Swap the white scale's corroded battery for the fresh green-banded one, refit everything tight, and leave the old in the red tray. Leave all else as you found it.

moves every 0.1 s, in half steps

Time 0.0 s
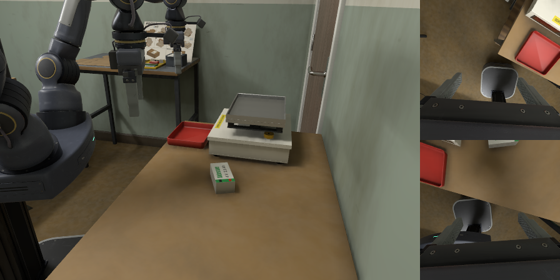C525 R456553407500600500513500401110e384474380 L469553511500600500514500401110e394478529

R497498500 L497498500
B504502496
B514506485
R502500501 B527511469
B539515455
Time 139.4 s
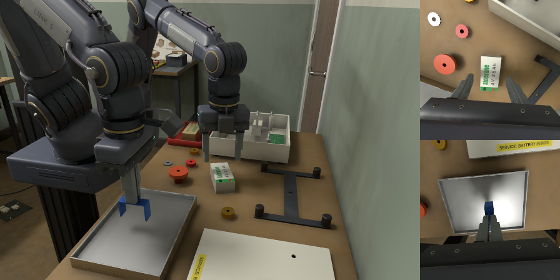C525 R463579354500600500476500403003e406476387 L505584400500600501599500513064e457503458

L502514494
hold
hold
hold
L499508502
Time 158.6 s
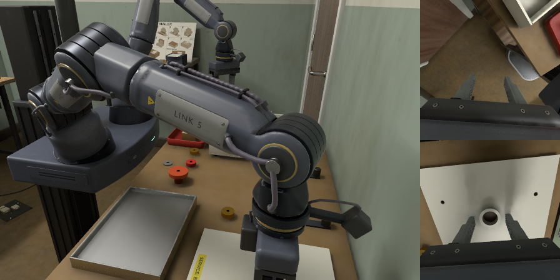C525 R518594319500600500477500403060e454519360 L511579521500600500414500448056e451476543

R499512502
R499504502
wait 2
R499498502500500500460
R499498502500500500460
R499498502500500500460
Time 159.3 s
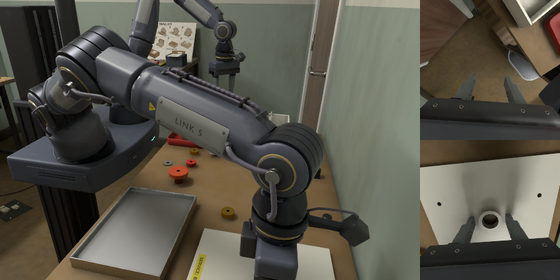C525 R519597319500600500477500403060e454520360 L511579521500600500414500448056e451476543

hold
R499498502500500500460
R499498502500500500490
R499498502500500500490
R499498502500500500490
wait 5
R499484502
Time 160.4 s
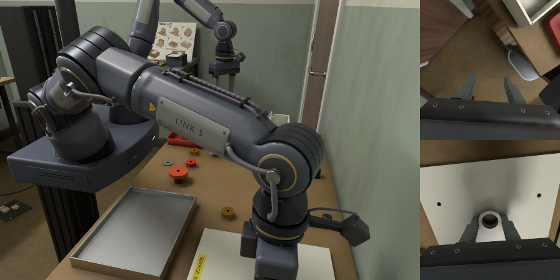C525 R519596319500600500477500403044e454520360 L511579521500600500414500448056e451476543

R497466503
R500448516e492480506
R501442534
R505450563
R509462590
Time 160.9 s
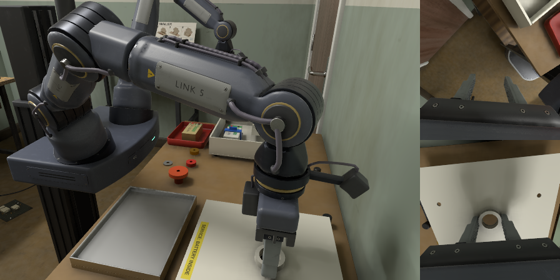C525 R520584329500600500477500403044e451512363 L511579521500600500414500448056e450476543

R510470604 L499500502
R511470607
R511470610
R509472609
R511472607
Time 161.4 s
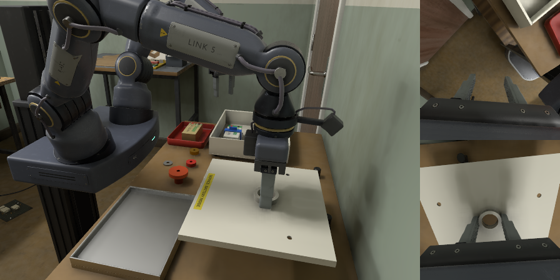C525 R523577358500600500477500403044e449499373 L511579521500600500414500448056e451476543

R512470605
R511470607e504480529
R509472606
R509472609
R512472605500500500500
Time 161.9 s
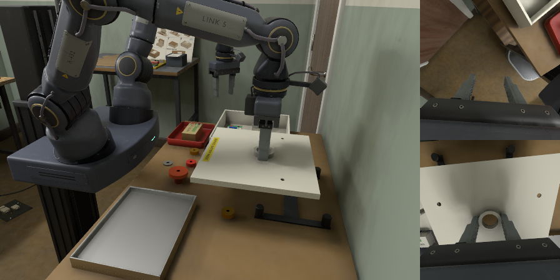C525 R526570387500600500477500403044e450493383 L511579521500600500414500448056e451476543

R511472607
R511472607
R510472604
R511472607
R511476607
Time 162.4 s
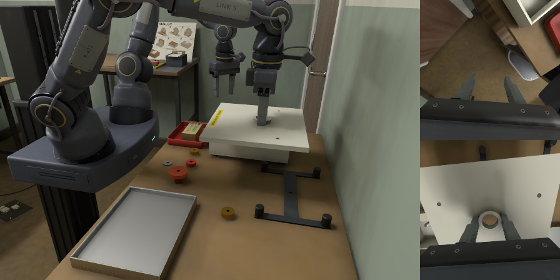C525 R530563416500600500477500403044e455491394 L512579521500600500414500448056e451476543

R511480607
R509484609e532512547
R509486609
R510488604
R510490599501502498500
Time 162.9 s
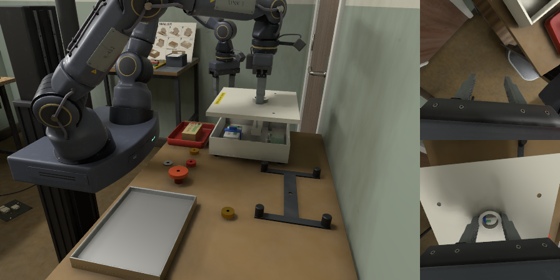C525 R533560443500600500477500403044e463493408 L512579521500600500414500448056e450476543

R506508578
R504528552
R502554523
R499572504
R497562497
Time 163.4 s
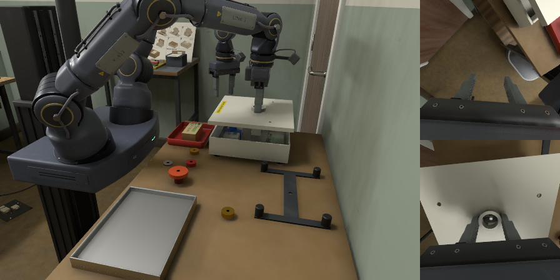C525 R534573455500600500476500403044e468497415 L512580521500600500414500448056e450476543

R497540497
R497516497
R497504497
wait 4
R497498497
hold
